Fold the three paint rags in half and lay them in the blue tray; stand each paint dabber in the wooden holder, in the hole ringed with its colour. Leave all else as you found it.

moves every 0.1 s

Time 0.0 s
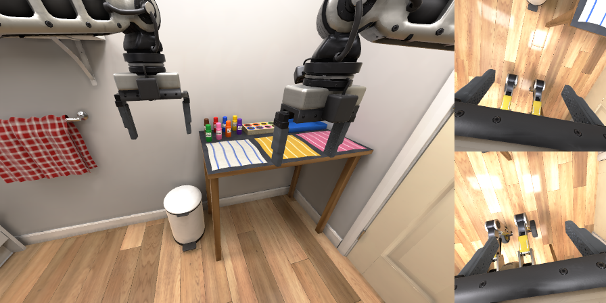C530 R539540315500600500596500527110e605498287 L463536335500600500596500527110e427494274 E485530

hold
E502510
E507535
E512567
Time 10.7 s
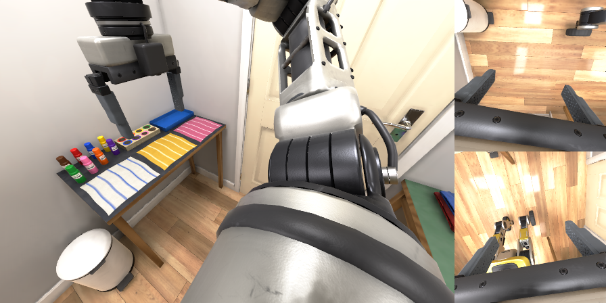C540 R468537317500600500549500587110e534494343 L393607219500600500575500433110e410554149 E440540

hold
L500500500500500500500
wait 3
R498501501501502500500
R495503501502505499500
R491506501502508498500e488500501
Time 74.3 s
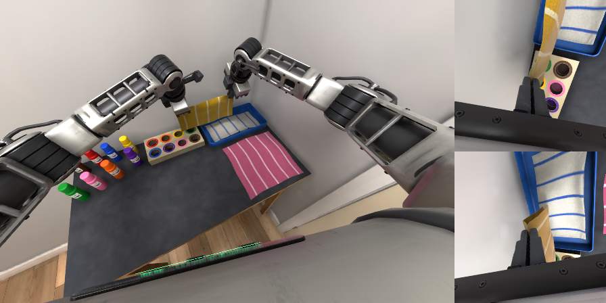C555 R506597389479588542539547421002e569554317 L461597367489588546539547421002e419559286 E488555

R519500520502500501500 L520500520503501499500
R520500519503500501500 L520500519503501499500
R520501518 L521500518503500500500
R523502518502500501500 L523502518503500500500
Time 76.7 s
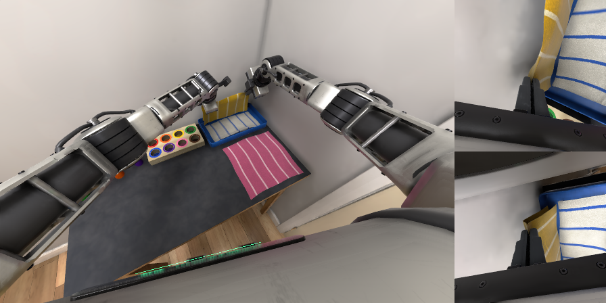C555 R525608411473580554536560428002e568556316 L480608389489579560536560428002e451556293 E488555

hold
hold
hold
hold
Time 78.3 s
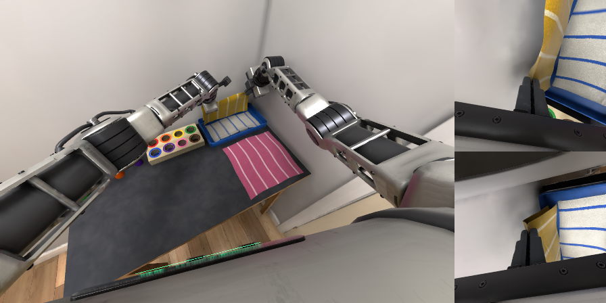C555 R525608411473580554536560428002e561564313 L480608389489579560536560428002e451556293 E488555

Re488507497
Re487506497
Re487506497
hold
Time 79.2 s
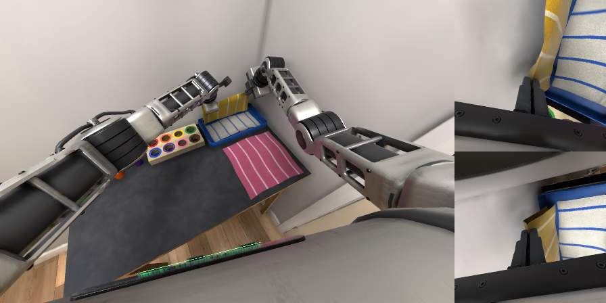C555 R525609411473580554536560428002e556568311 L481609389489579560536560428002e451556293 E488555

R503506493e508506497 L504506493499499500500
R504507493499500499500e510506496 L504507493
R505508492e510507496 L504508493499500500500
R503508493499500500500e508505496 L503509493498500500500
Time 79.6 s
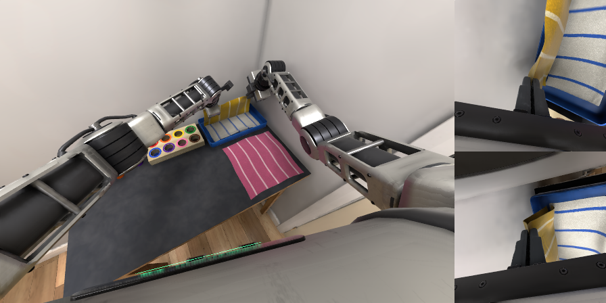C555 R526611408474581552536558427002e559570309 L482611386489580559536559427002e450558292 E488555

R503508493499500500500e508504497 L503509493
R504509493499500499500e508504497 L504509493498499500500
R504509493498500499500e508504497 L504509493
R504508493e508503497 L504508493499499500500
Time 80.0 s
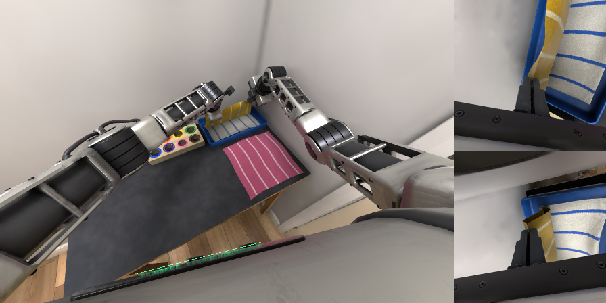C555 R528615405475582551537557426002e563572308 L484615383488582557537557426002e451560292 E488555

R504509493499500500500e508504496 L503508492498500500500
R504509493499500499500 L504508492
R504508493498500499500 L504509493498499500500
R504508492 L503509493
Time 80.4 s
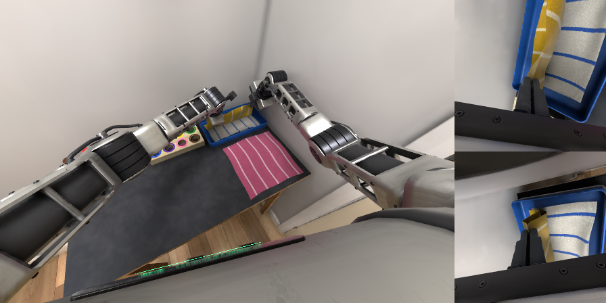C555 R530619402476584549537554425002e565574306 L485619379488583555537555425002e452562291 E488555

R504509492499500500500 L504508492499500500500
R504508493499500499500 L504508492498500500500
R504508493499500499500 L504508493
R504508493499500499500 L504509493498499499500
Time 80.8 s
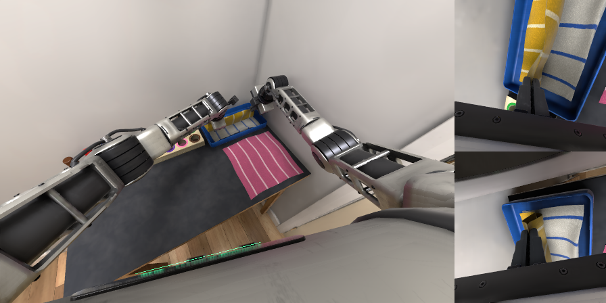C555 R532623398477585547538553424002e567576304 L487622376488584552538553424002e452564290 E488555

R504508493499500500500 L504508492
R504509493498500500500 L504508492498500500500
R504509493498500499500 L503509493
R504508492 L504508493498500500500
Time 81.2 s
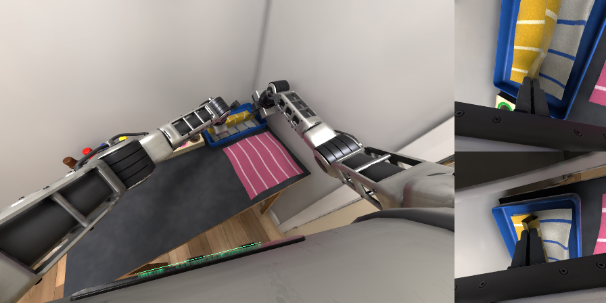C555 R533626395478586545538551423002e569578302 L489626373488586550538551423002e453566289 E488555

R504508492499500499500 L504508492498499500500
R504508492 L505507492e501500500
R504507492498500500500 L504508492499499500500e500501500
R504507492498500499500 L503507493498500500500
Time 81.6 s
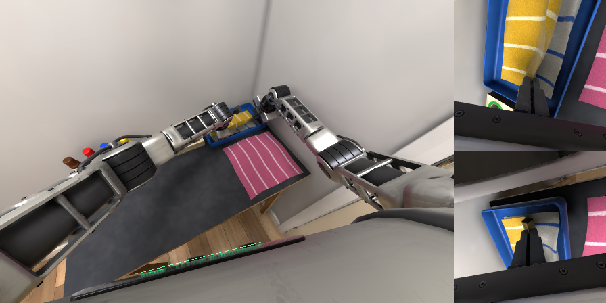C555 R535630392478587544539549422002e571580300 L490630370487587548539549422002e453567288 E488555

R504506493498500499500 L504506493498500500500
R503505495 L503504494
R502503496 L502503496499500500500
L500502498
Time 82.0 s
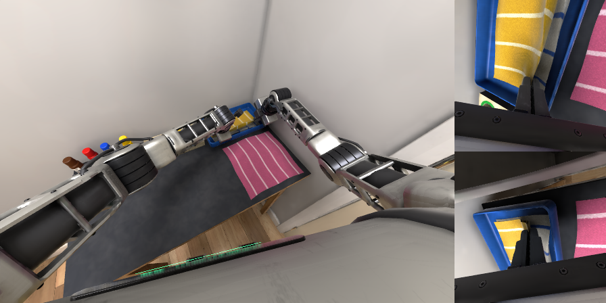C555 R536631389479588542539547421002e572581298 L492631367487587547539548421002e454568287 E488555

hold
hold
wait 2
R500501500500500500512 L500500500500500500512
hold
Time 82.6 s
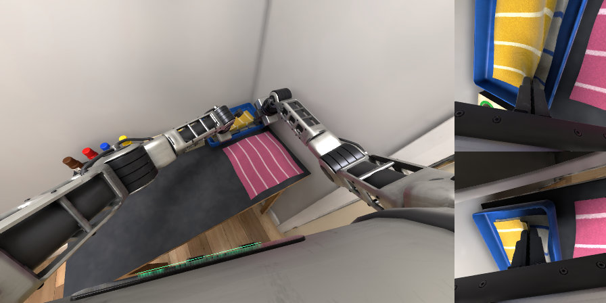C555 R536632389479588542539547421005e573581298 L492632367487588546539547421011e454568287 E488555

R500500500
hold
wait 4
R500499500 L500499500
R500496499499500499500 L500496500499500499500
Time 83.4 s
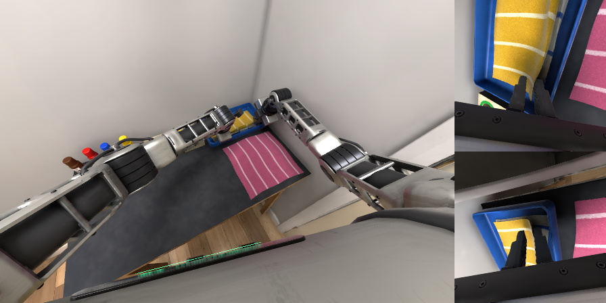C555 R536631389479588542539547421014e573581298 L492631367487588546539547421014e454568287 E488555

R501491498497500498505 L500491499497500498506
R502486498495500498500 L501486497495500498500
R501484496495500498506 L502485494493499498507
R499484494495500497500 L502486491492499498500
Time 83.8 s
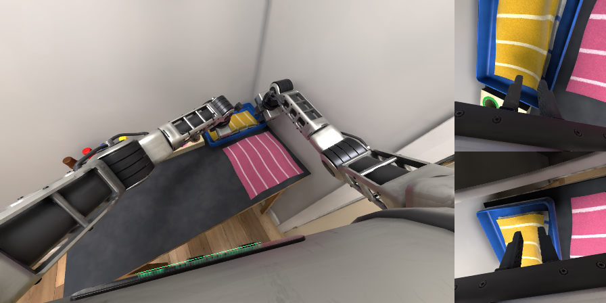C555 R537625388482591537541541418025e573579300 L492626365490592538541539418026e452566289 E488555

R498485491495500498506 L502488486492499499505
R496486490496500498500e499500500 L500490483491499500500
R495489490497500498500 L499493483492499500500
R495493492498500499500 L499496487495499500500
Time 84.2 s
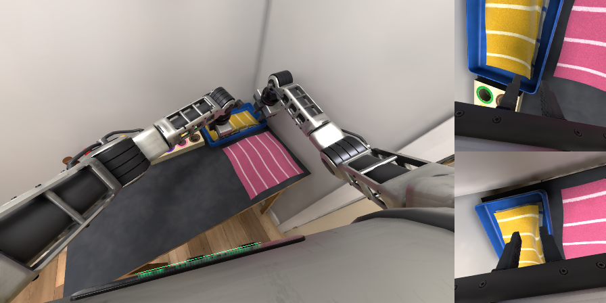C555 R536620384485594532542535416031e573578301 L493622359490595528542530414031e450565289 E488555

R497496495 L500498492497499500500
hold
L501500499500500500503
hold
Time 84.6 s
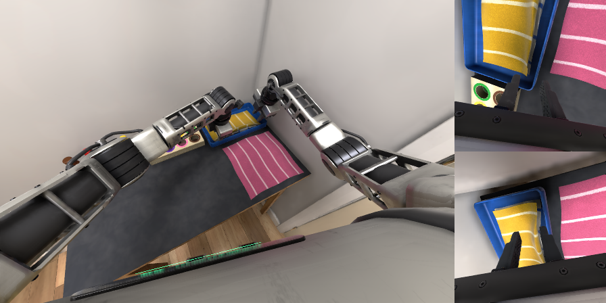C555 R535619383485594531542535416031e573578301 L493621357490596526543528414034e450565289 E488555

hold
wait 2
L502500496499500500500
L505501491498500499503
L510502484496500499500
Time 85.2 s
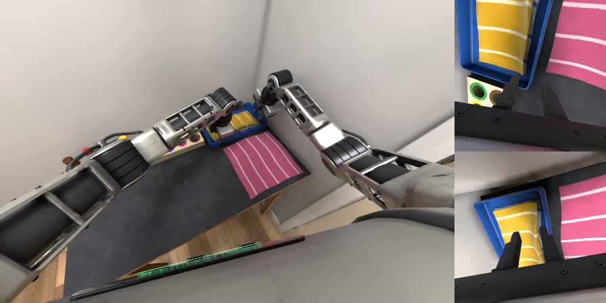C555 R535619383485594531542535416031e573578301 L494621355491596525543526414037e449566289 E488555

L514503479494500499500
L518504476493500498500
L518505475493500498503
L518507475493500498500
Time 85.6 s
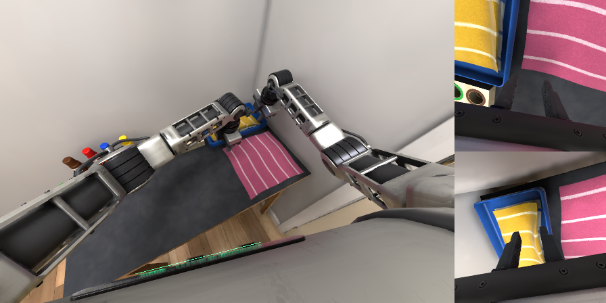C555 R535619383485594531542535416031e573578301 L502624344493599514544516411040e452568287 E488555

L518508477494500498500
L520509477494500497500
L521509477494500497500
L520512477495500498500
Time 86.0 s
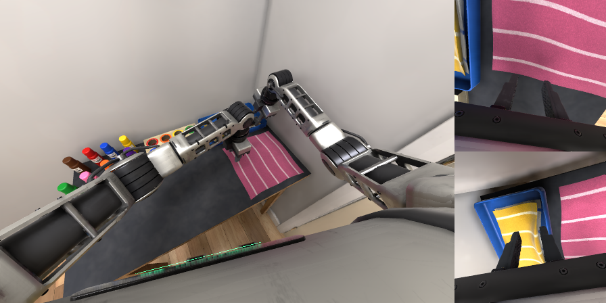C555 R535619383485594531542535416031e573578301 L510628334497600506544506411040e456571285 E488555

L520514479495501498500
L516517484496501498500
L511518490497500498500
L506516494498500499500
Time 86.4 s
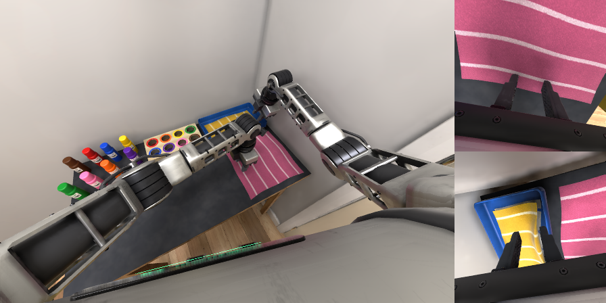C555 R535619383485594531542535416031e573578301 L516635328500600500544500410040e461574282 E488555

L502511498
L501506500
hold
hold
L499500500
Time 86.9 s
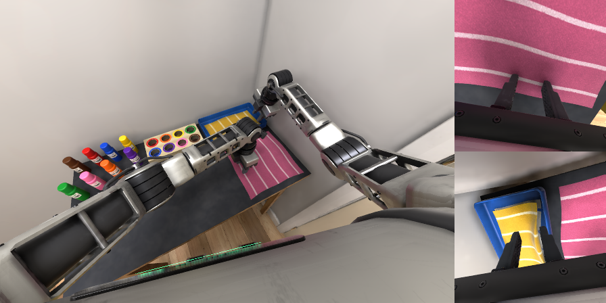C555 R535619383485594531542535416031e573578301 L517637327500600500543500410040e462575281 E488555

hold
L500501500
L500502500
L500503500
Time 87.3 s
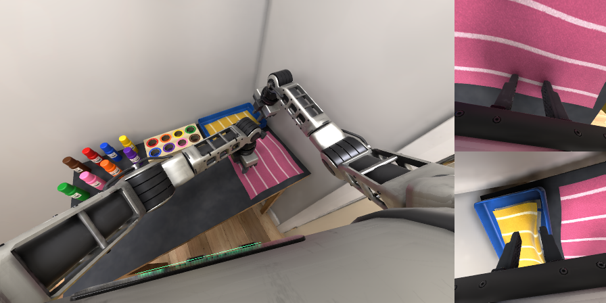C555 R535619383485594531542535416031e573578301 L517638327500600500544500410040e462575281 E488555

L500504500
L500504500
L500503500
hold
L500503500
hold
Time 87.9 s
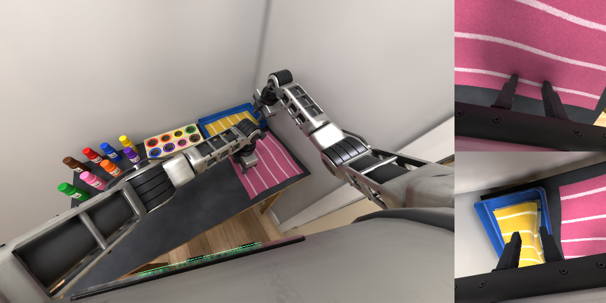C555 R535619383485594531542535416031e573578301 L517639327500600500543500410040e463575281 E488555

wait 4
L500503500500500499494
hold
L500504500500500500490
hold
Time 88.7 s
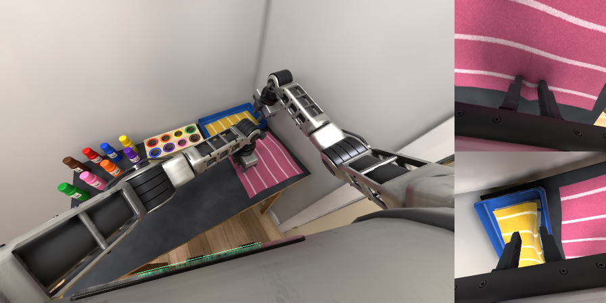C555 R535619383485594531542535416031e573578301 L517639328500600500543500410026e463575281 E488555

L500503499500500500509
hold
hold
L499504500
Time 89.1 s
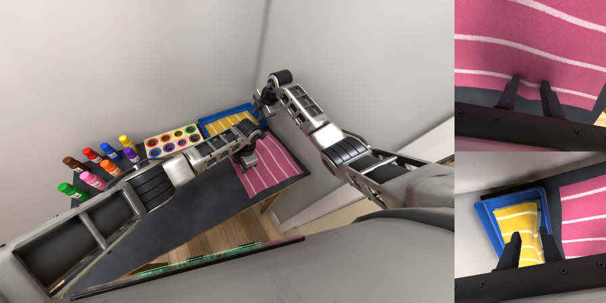C555 R535619383485594531542535416031e573578301 L517639327500600500543500410035e463575281 E488555

L499504500500499500495
hold
hold
hold
L499504500500500500494
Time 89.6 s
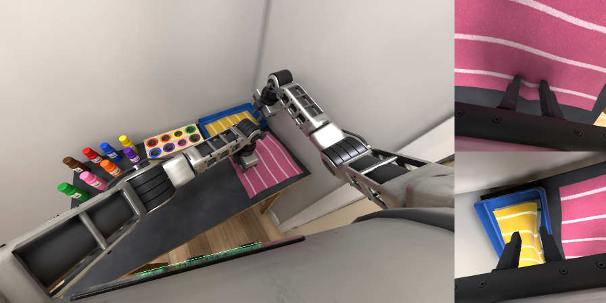C555 R535619383485594531542535416031e573578301 L517639327500600500544500410030e463575281 E488555

hold
L499504500500500500496
hold
L499504500500500500494
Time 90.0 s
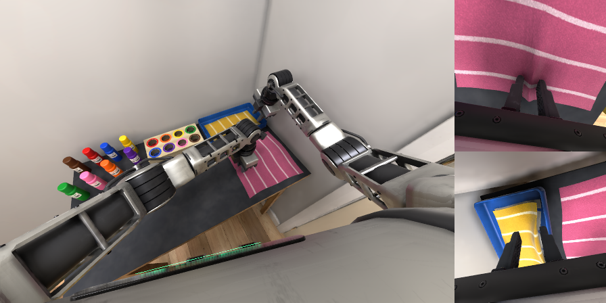C555 R535619383485594531542535416031e573578301 L517639327500600500543500410022e463575281 E488555

hold
L499504500500500500495
hold
L498504500500500500496
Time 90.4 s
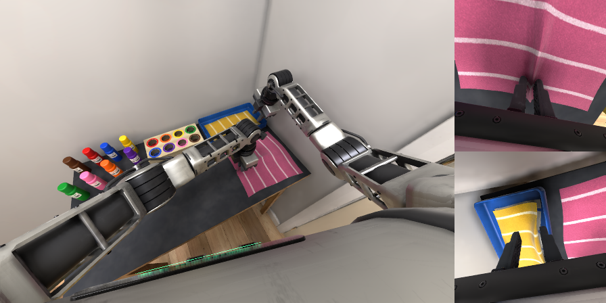C555 R535619383485594531542535416031e573578301 L517639327500600500543500410013e463575281 E488555

hold
L498503500499499500497
L499504500
hold
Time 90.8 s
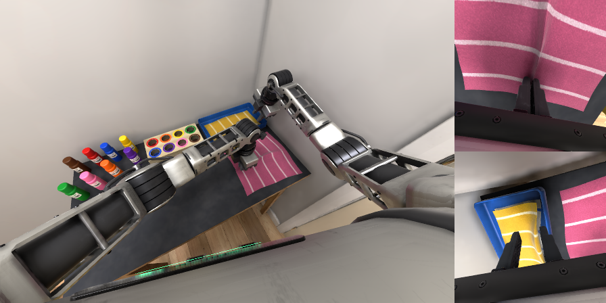C555 R535619383485594531542535416031e573578301 L517639327500600500544499410003e463575281 E488555

hold
hold
hold
hold
hold
hold
hold
hold
hold
hold
hold
hold
L498504500500500500500
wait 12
L498505500
hold
L498504500
hold
hold
hold
hold
hold
hold
L498505500
hold
L498504500
hold
hold
hold
hold
hold
hold
L498505500
hold
L498504500
hold
hold
hold
hold
hold
hold
L498505500
hold
hold
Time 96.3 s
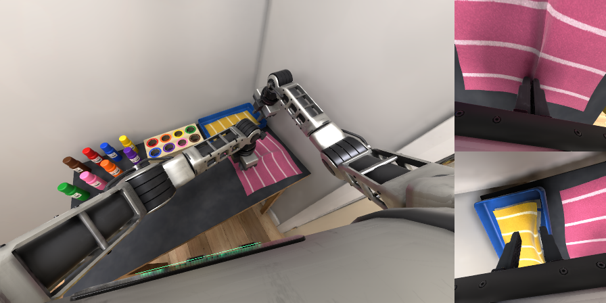C555 R535619383485594531542535416031e573578301 L517639328501600500543500410003e463575281 E488555

R499501500499500500504 L496503499
R496501498499499500509 L493501497
R493500495499499501500 L488498495500499501500
R490500492498500501500 L485496493
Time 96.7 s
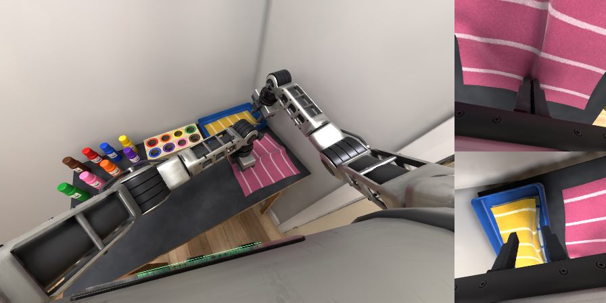C555 R533619381484594530542534416040e573578301 L514638326500600500544500410003e459576280 E488555

R489501490498500500500 L483497492
R488501489498500499500 L482499491
R488502487497500498500e501498500 L481500491
R487503485497500498500e502498500 L481500491
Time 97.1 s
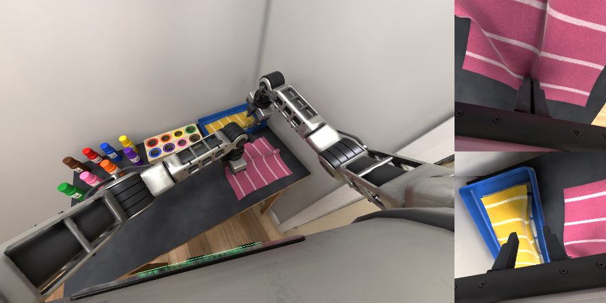C555 R528620377485595527543530415040e572579300 L507637322500600500544500410003e450580278 E488555

R488503484497500499500e499502498 L481500491
R487504483497500499500 L481500490
R487503482497500499500 L480500491
R487503482497500498500 L480500491
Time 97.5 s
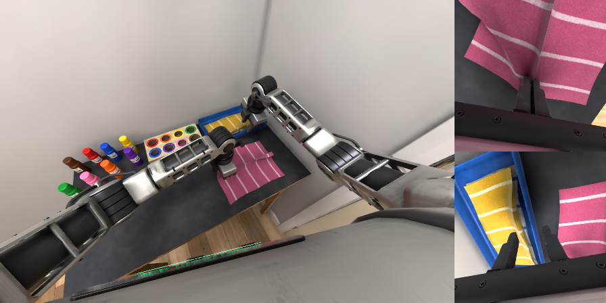C555 R522621368488597522543525413040e571580299 L497637318500600500544500410003e441583275 E488555

R488503482e499503498 L481500491
R488503482498500499500e503500499 L481500491
R489504481497500499500e501501499 L481500491
R489503482497500499500e498502499 L481501491
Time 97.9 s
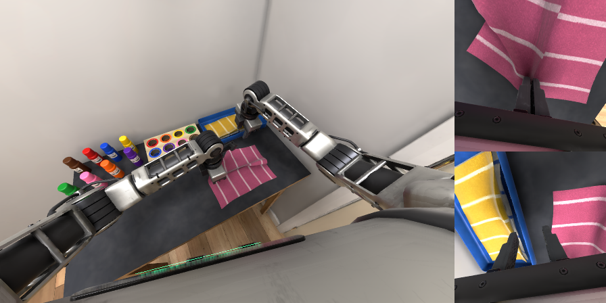C555 R517623360490598519543521413040e571581298 L489637314500600500544500410003e432584271 E488555

R489503482497500499500e499501500 L482501491
R489503483497500498500e501498502 L482500491
R490503483497500498500e500499501 L482500491
R490503482497500499500 L482500491
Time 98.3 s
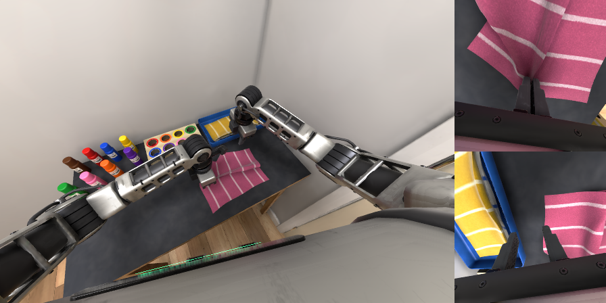C555 R512624353492599515544517412040e571581298 L481637310500600500544500410003e425585267 E488555

R490502481497500499500e499501499 L483500491
R491503481497500499500e501498502 L483500492
R492502482497500499500e500499501 L483500492
R492503481498500498500e498502498 L483501492
